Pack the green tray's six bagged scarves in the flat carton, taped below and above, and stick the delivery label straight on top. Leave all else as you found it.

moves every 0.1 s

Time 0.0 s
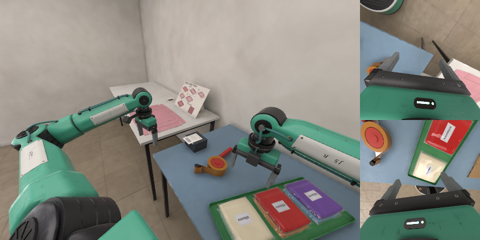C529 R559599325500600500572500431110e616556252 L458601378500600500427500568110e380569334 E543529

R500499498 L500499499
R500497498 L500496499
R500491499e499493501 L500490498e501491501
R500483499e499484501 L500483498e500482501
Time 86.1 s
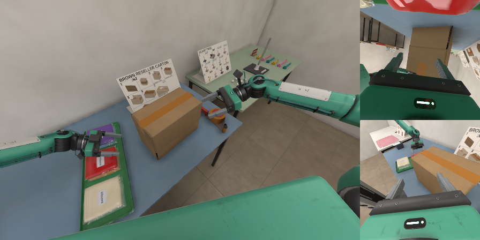C549 R525596348410541485483499599090e643562294 L426638329589543516482500598090e341560253 E489549

R501503495
hold
hold
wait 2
R499499498
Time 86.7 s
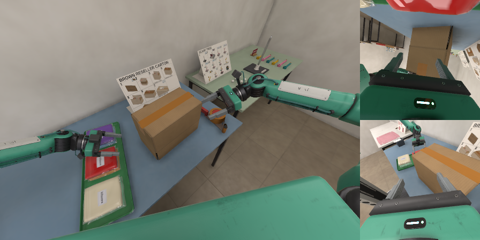C549 R525597348411542484482500598090e642561295 L426638329589543516482500598090e341560253 E489549

hold
R499499499
hold
hold
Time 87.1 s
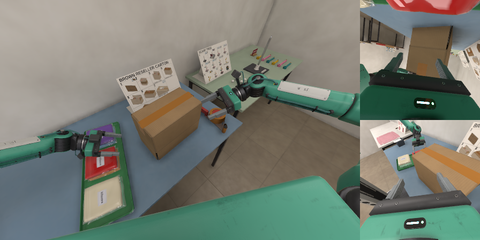C549 R525597348411542484482500598090e642561295 L426638329589543516482500598090e341560253 E489549

hold
B501495504
B504486512
B507476522
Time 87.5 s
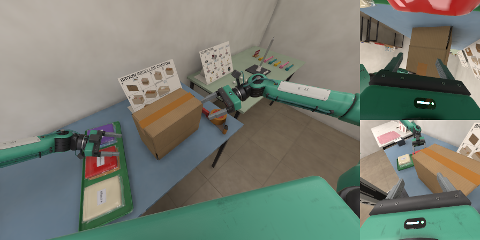C549 R525596348411542484482499598090e643561294 L426638329589542516482500598090e341560254 E489549

B510466531
B512458538
B515451545
B517445550
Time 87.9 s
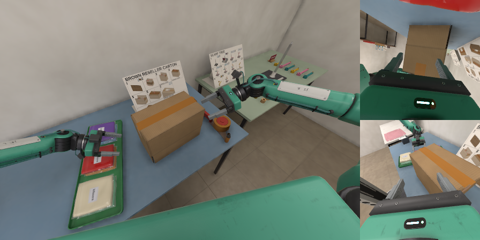C549 R525597348411542484482500598090e641561291 L426638329589543516482500598090e339560255 E489549

B519440555
B520437558
B521435560
B521436559
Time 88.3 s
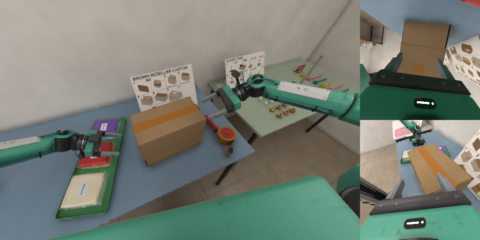C549 R525597348411542484482500598090e640561290 L426638329589543516482500598090e338560255 E489549

B520437558
B519440555
B517445551
B515452545
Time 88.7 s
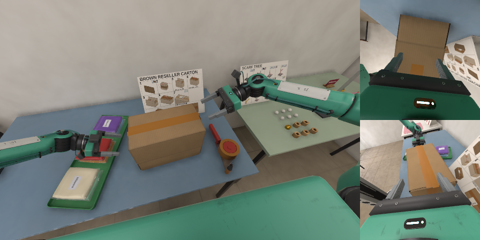C549 R524597348411542483482500598090e640561291 L426638328589543516482500598090e338560254 E489549

B513459538
B510467530
B507476522
B504487512
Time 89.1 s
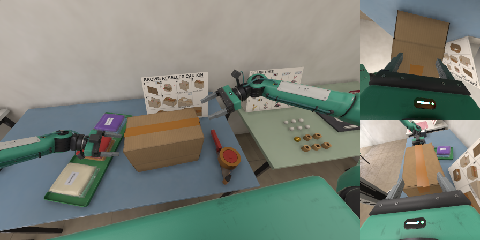C549 R524597348411542483482500598090e641561293 L426638328589543516482500598090e339560252 E489549

hold
hold
hold
hold
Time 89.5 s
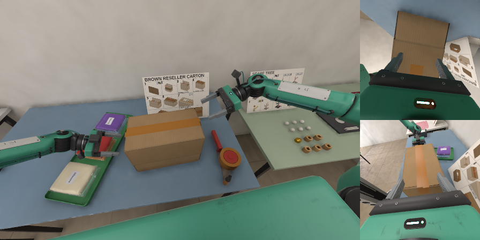C549 R525597348411542484482500598090e643561295 L426638329589543516482500598090e341560253 E489549

hold
R503523500 L508499501
R504547499 L514500501
R505557500 L516500502
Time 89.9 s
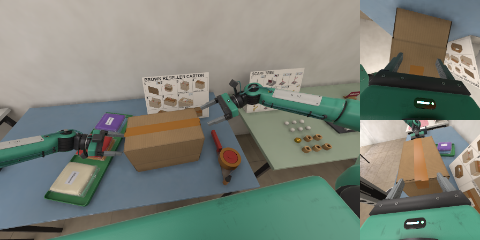C549 R526610348411542483481500598090e642564295 L430638329589543516482500598090e341560254 E489549

R506556501500501500500 L516500502
R506556500 L516500502
R503553499 L515500501500501500500
R493540497 L513499501
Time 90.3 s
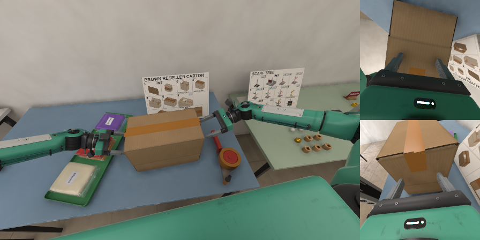C549 R527634348411542484482500598090e639573297 L436638330589543515483500599090e343561258 E489549

R483525496 L511499501
R482511496 L508499500
R487503496 L506500500
R488499495
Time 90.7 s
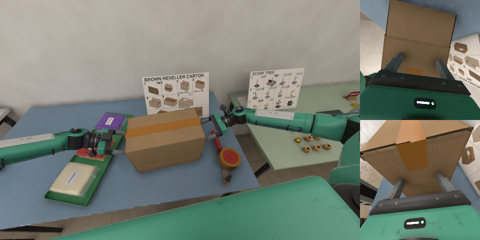C549 R523638348411543484483500598090e636577300 L438639331589543516483500598090e344561260 E489549

hold
hold
L510498499
R490495496502500502500 L510495499502500499500
R490479496512499506500 L510479500513501498500
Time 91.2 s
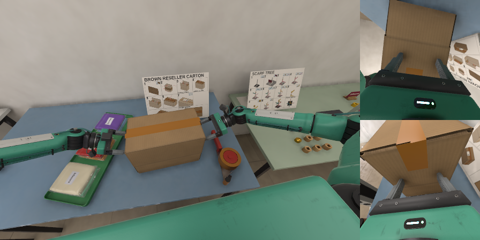C549 R523638348411543485483498598090e636577300 L438638331589543516483499598090e343561259 E489549

R490462496523498511500e509496489 L509463501526502498500
R489459494530498514500 L509459500534503498500
R489466493532497515500 L509466500536505497500
R490476494533496515500 L508476503537507497500
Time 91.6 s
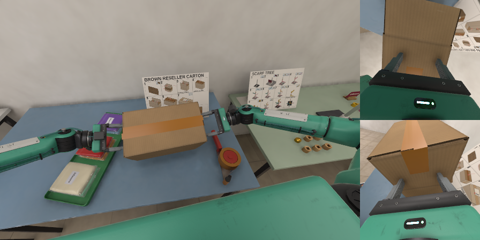C549 R522624348405530498484457589090e641576292 L438623332591530529485457589090e339566247 E489549

R490483495534496515500 L508485505537508498500
R490490493534495513500 L507491505536509499500e505525502
R490494493535494512500 L507495504537511499500
R491497492535493510500 L507497503537511500500
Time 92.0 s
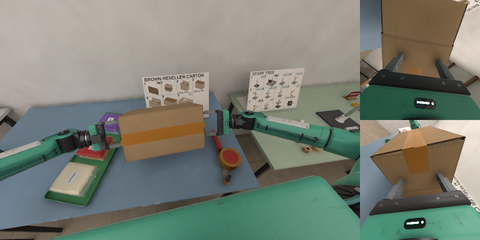C549 R522619347401511504492417555090e642585286 L437619334595512529494417555090e340576244 E489549

R491498492535493508500 L507499503536511501500
R491499492536493507500 L507500503536512501500
R492500493536492505500 L506501503536512502500
R492500494536492503500e490514506 L506500504535512503500
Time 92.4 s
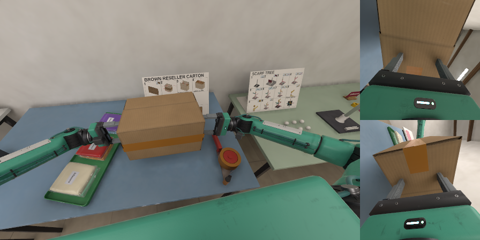C549 R521620345400501497499400505090e640594284 L437620335599501515500400506090e344586248 E489549

R492500494537493502500e491511506 L506500504535512504500
R492500494537494500500 L506500503535511505500
R493501494537494499500 L506501502535511506500e509504519
R492504493537494497500 L506504501535511507500
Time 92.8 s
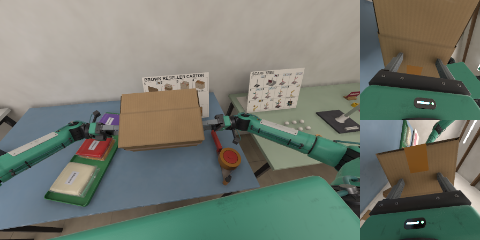C549 R520621343401504488502412453090e638597284 L436621337600504500503411454090e348589255 E489549

R492508494537495496500 L506508502535510508500
R492517495537495495500 L507518501535509509500
R493527496536496494500 L508527500535508510500
R493535497536497493500 L509536500535506510500
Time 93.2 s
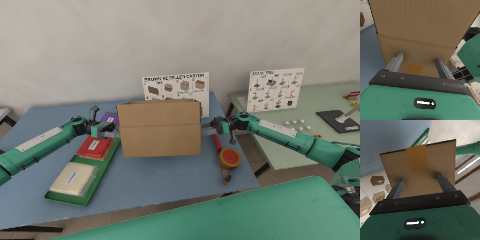C549 R520629342402518487502448414090e637599284 L435629339598518492503447415090e351592258 E489549

R492539497536497492500 L509540500535504510500
R492539498533498493500e494511499 L509542499533502510500e505513497
R491536498528499494500 L509539499528501509500e504512496
R491528497517499496500 L509530499518500506500e505512498
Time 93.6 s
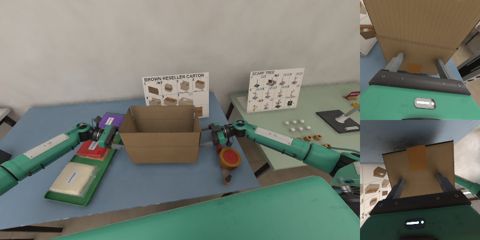C549 R520646342406533496502494400090e636603281 L434646339595533499502492400090e352597256 E489549

R493517497508500498500 L509519498508500502500e506510501
R500504498 L502506498503500501500
R508493499500500499500 L494494498501500501500
R519478500500500495500 L481479498500500505500
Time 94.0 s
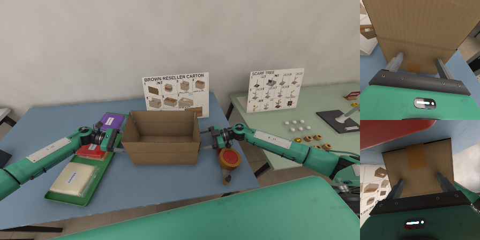C549 R522650342406535498502500400090e636604280 L434650339594535502502500400090e352598255 E489549

R525468500501500492500 L475469498499500508500
R517476499500500494500 L483476498500500506500
L494491499500500503500
R500499500
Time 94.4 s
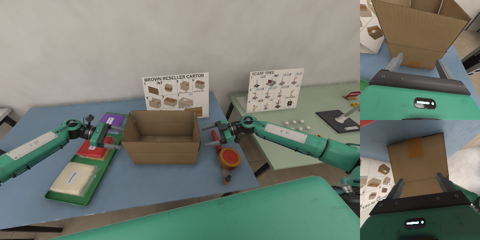C549 R528641342409542498502500400090e642593280 L426641339590543502502500400090e348591253 E489549

hold
hold
hold
L499499498
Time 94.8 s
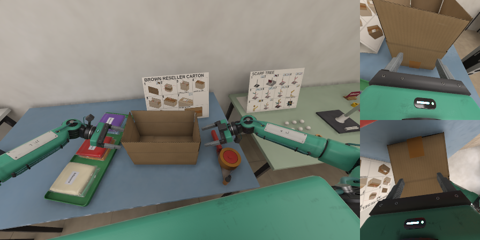C549 R528641342409542498502500400090e642593280 L426641339590543502502500400090e348591253 E489549

hold
hold
hold
R515485513488506492490 L491501511504501507520
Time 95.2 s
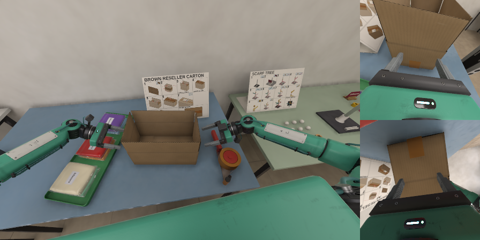C549 R529641343410543497502497400087e642593280 L426641339590544502502500400090e347591253 E489549

R530472527475512485500 L482502523507502515500
R535467532471517482500 L478502528508502518500
R533470530472520482500 L478503528508502518500
R532470528474523482500 L477503527507503518500
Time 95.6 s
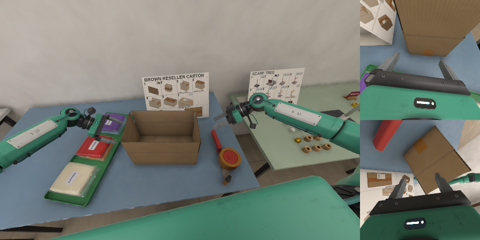C549 R544627356423564498470461413080e644580285 L416643351576565505497512401110e349586259 E489549

R531471527476525482500 L478502527506503519500e507484524
R529472526478527484500 L477502527506502519500
R528474526480529485500 L477502527505502519500
R527476524481531486500 L477502527504502519500
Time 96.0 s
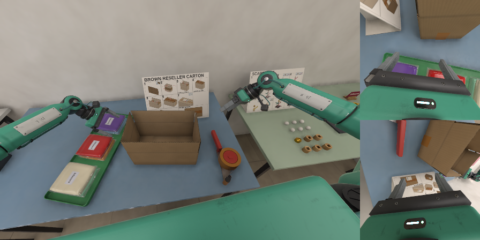C549 R557615368440580503430449450080e644573289 L406644364555583509488518402110e352580269 E489549

R525476524483532488500 L477501528504501519500
R524476523485533489500 L476501527503500519500
R524476522486535489500 L476501526502499519500
R524477521487536491500 L476501526501499520500
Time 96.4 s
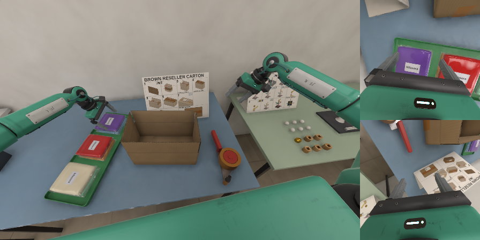C549 R568605378457590510410456504080e642569294 L396645376530595512483518403110e357575278 E489549

R523478520488536492500 L476500527500498520500
R522478520489536493500 L477500527500497519500
R520480518490534493500 L478500525500496518500
R512487510494521496500 L486500515500497512500
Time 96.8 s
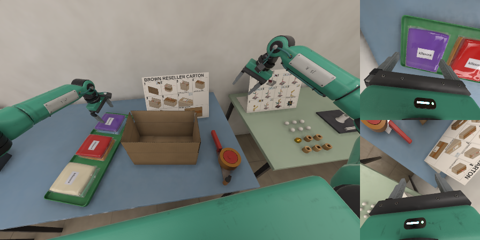C549 R577597386471595513422469554080e638566299 L386645388503599513483513402110e366571289 E489549

L495499504
R500498498500501499500
hold
hold
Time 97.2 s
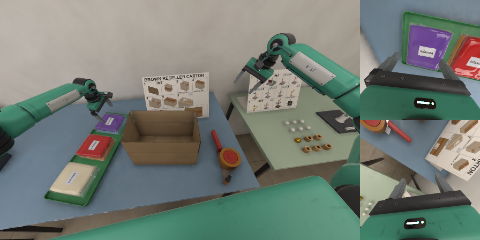C549 R577596386473595513423470556080e638565300 L386645388502599513483513402110e367570291 E489549

hold
hold
R499499499
R499499500 L500500498
hold
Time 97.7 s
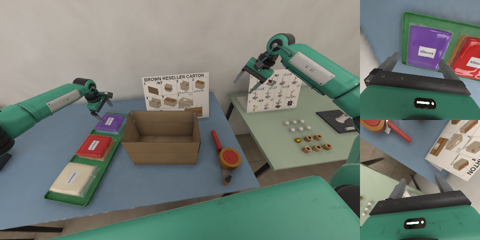C549 R577596387472595513423470556080e638566300 L386645388502599513483513402110e367570291 E489549

R499499499
hold
hold
L500517500
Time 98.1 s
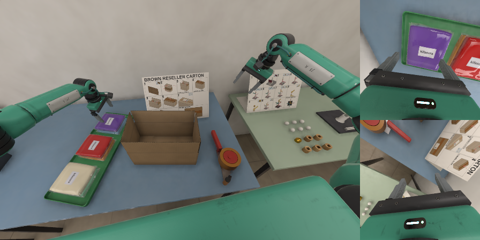C549 R577596387472595513423470556080e637566300 L386646388502599513483513402110e367570291 E489549

L501535501500499500500
L502540501500498500500
L501532501
L500525499
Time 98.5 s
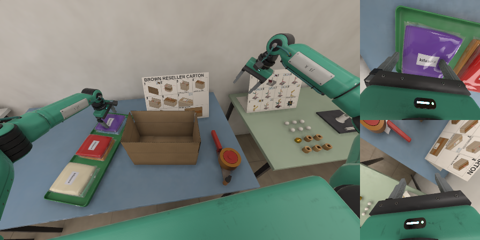C549 R577597387472595513423470556080e637566300 L386661389502599512485512402110e372578293 E489549

L500521498
L499515498
L499510498501500500478
L499507495
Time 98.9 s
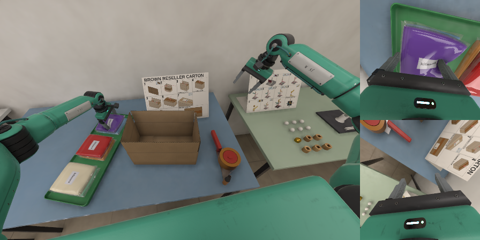C549 R577597387472595514423470556080e637566301 L386665389501599511485511402094e374580295 E489549

L499506491502500499460
L498505488
L498505487502500500490
L498505487502500500490e489498491
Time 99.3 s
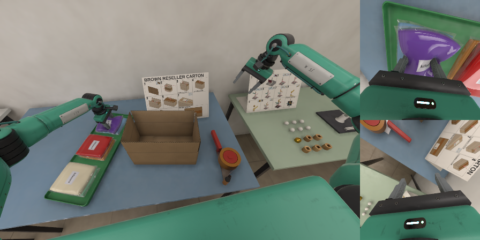C549 R577596387472595513423470556080e637566301 L386665384501599511485511402059e370580291 E489549

L498504487502500499490
L498504488502500499490
L498505489501500500490
L499505493501500500490
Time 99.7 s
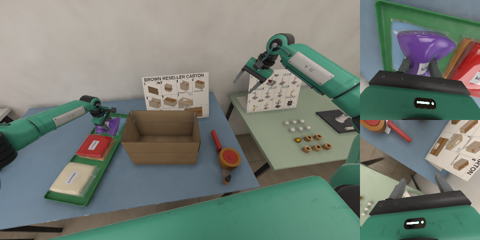C549 R577596387472595513423470556080e637566301 L385665380501599512485512402044e366578288 E489549

L499504497501500499490
L499504498501500499490
L499504498501500500490
L500504498501500500490
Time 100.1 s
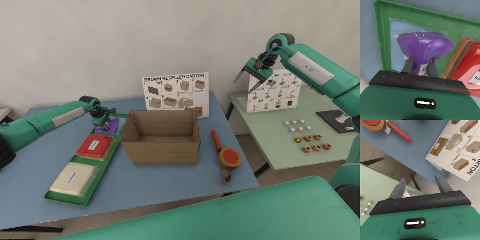C549 R577596387472595513423470556080e637566301 L385665380501599512485512402032e365578287 E489549

L500504499501500500490
L500504499501500500490
L500504499501500499490
L500504499501500499490
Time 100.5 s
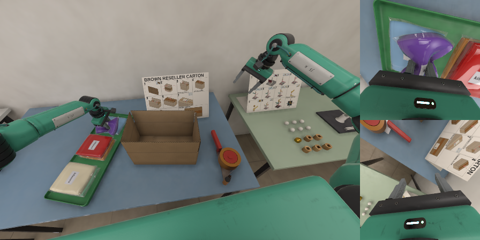C549 R577596387472595513423470556080e637566301 L385665379502599512486512402022e365578287 E489549

L500504500501500500490
L500503500501501500490
L500503500501501500490
L500504500501500500490
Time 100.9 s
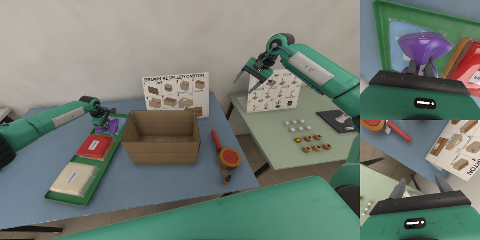C549 R577596387472595513423470556080e637566301 L385665379501599512485512402017e365578287 E489549

L500504500501500500491
L500503500501500499492
L500503500502500499492
hold
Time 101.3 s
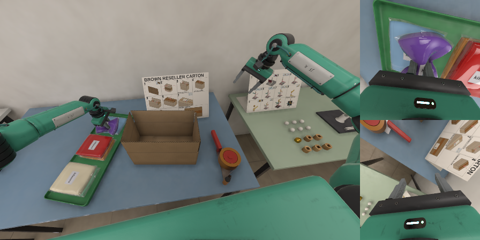C549 R577596387472595513423470556080e637566301 L385665379502599512485512402016e365578287 E489549

L500504500501500500500
hold
hold
hold
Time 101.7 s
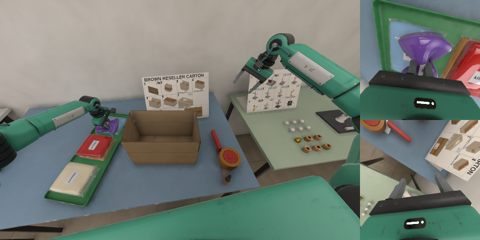C549 R577596387472595513423470556080e637566301 L385665379501599512485512402016e365578287 E489549

hold
hold
hold
hold
hold
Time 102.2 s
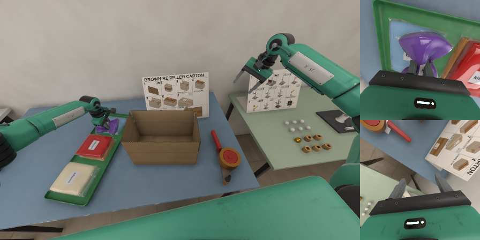C549 R577596387472595513423470556080e637566301 L385665379501599512485512402016e365578287 E489549

hold
hold
L500493501
L500482502
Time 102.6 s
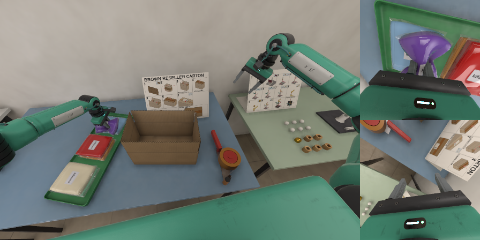C549 R577596387472595513423470556080e637566301 L385663379501599512485512402016e365577287 E489549

L500469503
L501458502
L500447502
L501441501
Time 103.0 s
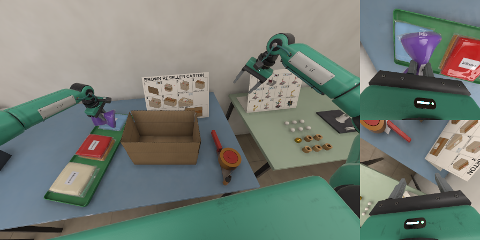C549 R577596387473595513423470556080e638566300 L385644381501599513485513402016e362570285 E489549

L503439500
L508441497500500498500
L521446491499499496500
L532452484499497495500
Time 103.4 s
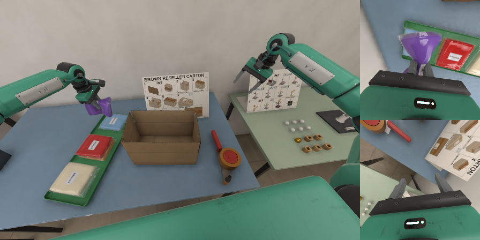C549 R577596387472595513423470556080e638566300 L392620378505599513487513402016e359559283 E489549

L539456480499497494500e497482498
L541457479499497494500e499483499
L541457479498497495500e502483502
L541458479498497496500e504484504
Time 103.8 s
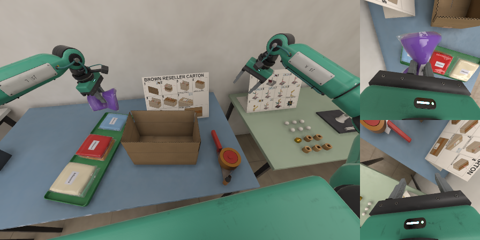C549 R577596387473595513423470556080e638565300 L409602370511599512493513401016e357551281 E489549

L542457479498497496500e506483506
L542459478498497497500e508484508
L544468476496498498500e512485512
L548480473493499499500
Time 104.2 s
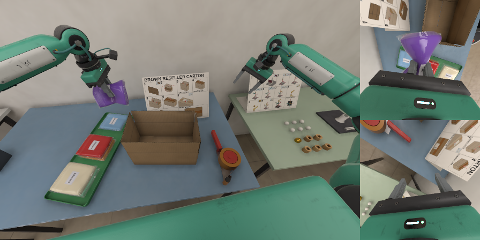C549 R577597387473595513423470556080e637566301 L428587360514599508497508400016e360544284 E489549

L550495472490499501500
L551507470488500503500
L552512469488501504500
L552512469488501506500
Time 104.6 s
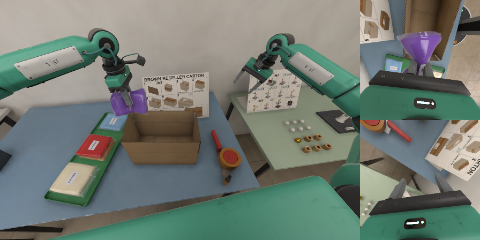C549 R577597387473595513423470556080e637566300 L450590348509599491497491400016e370542293 E489549

L550512469488500508500e540497530
L547511471490500508500e542496528
L529506482494501505500
L508501493
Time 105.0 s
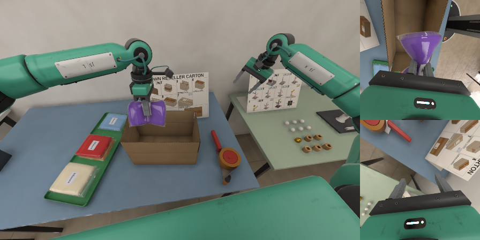C549 R577597387472595513423470556080e636566300 L466594338499598479498479402015e384541304 E489549

hold
hold
hold
L501498499
